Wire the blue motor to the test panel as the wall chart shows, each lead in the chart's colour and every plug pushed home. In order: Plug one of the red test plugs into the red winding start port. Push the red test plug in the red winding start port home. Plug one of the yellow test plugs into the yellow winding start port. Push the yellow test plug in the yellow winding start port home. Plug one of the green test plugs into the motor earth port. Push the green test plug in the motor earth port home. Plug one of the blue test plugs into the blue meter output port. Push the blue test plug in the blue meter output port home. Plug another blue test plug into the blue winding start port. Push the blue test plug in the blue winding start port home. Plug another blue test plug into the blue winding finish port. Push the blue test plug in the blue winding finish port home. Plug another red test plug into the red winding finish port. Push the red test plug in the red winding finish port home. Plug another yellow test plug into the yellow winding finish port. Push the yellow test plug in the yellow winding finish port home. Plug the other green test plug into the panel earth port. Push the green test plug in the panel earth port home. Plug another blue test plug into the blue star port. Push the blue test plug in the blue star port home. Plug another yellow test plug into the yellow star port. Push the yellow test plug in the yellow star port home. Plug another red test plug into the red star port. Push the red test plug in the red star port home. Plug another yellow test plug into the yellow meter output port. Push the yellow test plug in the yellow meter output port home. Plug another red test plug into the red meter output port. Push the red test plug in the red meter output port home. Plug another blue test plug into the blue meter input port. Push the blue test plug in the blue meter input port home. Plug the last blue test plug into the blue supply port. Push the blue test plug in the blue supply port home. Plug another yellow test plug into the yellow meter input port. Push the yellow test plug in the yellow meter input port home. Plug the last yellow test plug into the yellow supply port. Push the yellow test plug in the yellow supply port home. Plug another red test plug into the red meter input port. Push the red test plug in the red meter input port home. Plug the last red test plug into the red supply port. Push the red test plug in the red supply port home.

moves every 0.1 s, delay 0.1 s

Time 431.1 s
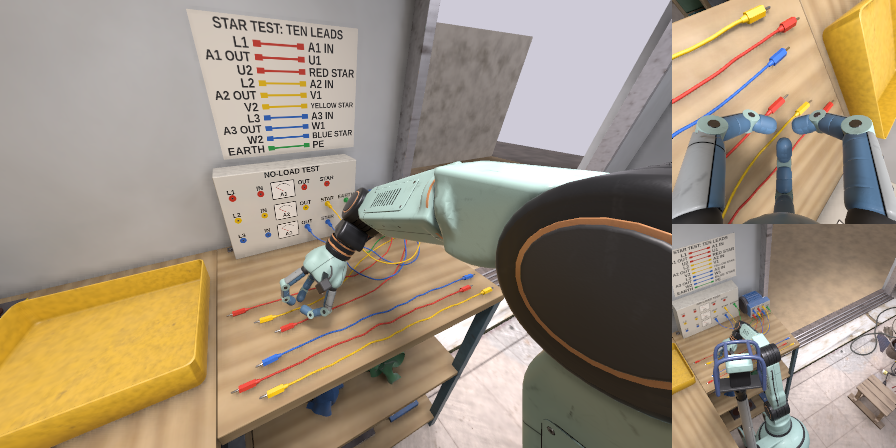C532 R480603330444579476428468562020t500482633i516509632m485509632e541521268 E476530

R499502498
R500500500500499500500
R500500500
hold
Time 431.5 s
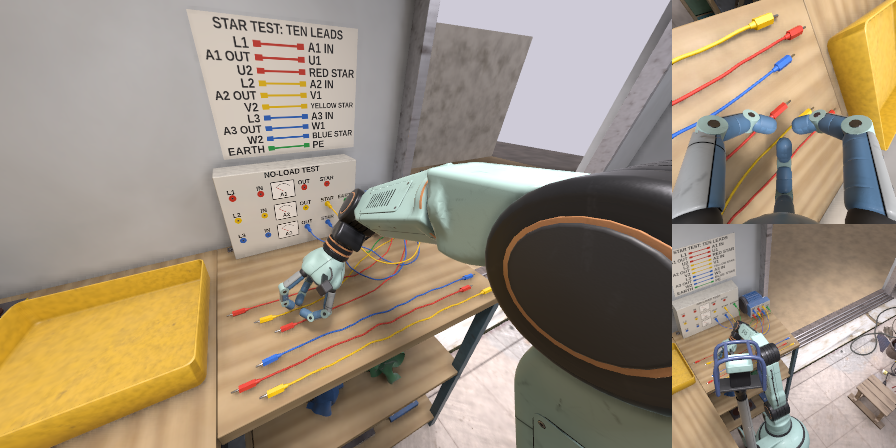C532 R480604329445579473425469559020t500482633i516509632m485509632e540522269 E476530

R499501499
R496505498500501500500
R491511495500502500500
R487516493500502500500
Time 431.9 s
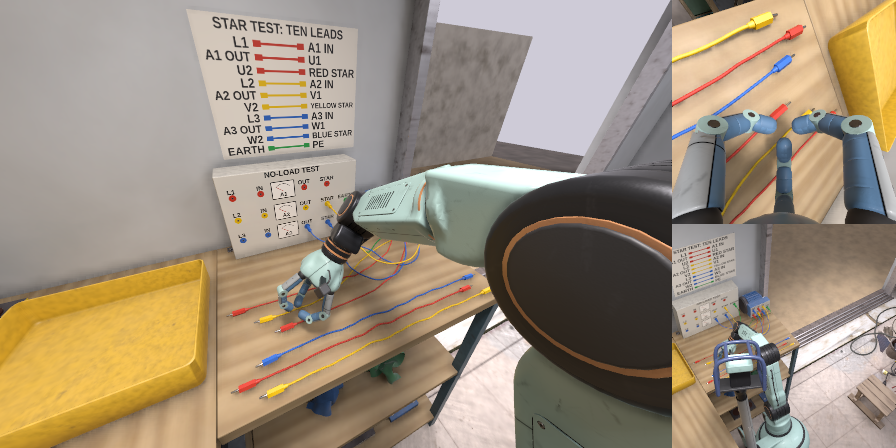C532 R479605328445579473426469559020t500482633i516509632m485509632e540522270 E476530

R485519492500502500500
R489518495
R494516497
R498511499
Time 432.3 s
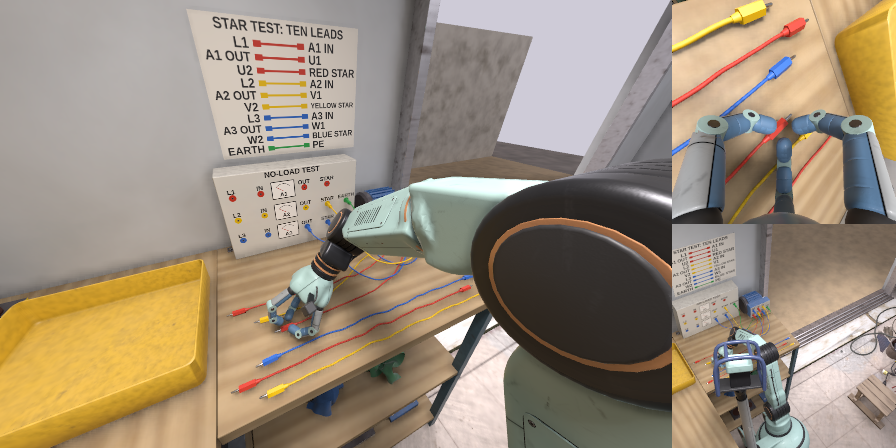C532 R473613325445579474427469561020t500482633i516509632m485509632e539523271 E476530

R499507499
R500505499m500499500
hold
R499504500
Rm499497501
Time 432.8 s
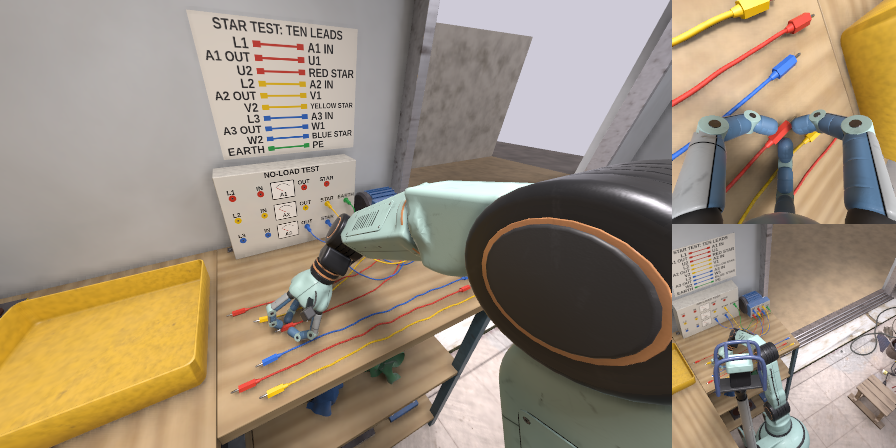C532 R473615325445579474427469561019t500484632i516509632m485510632e538523272 E476530

Rt500504500i496498500m503496500
hold
Ri496498500m504496500
Rt500504501i496497500m503497500
Rt500499501i496497500m499499500
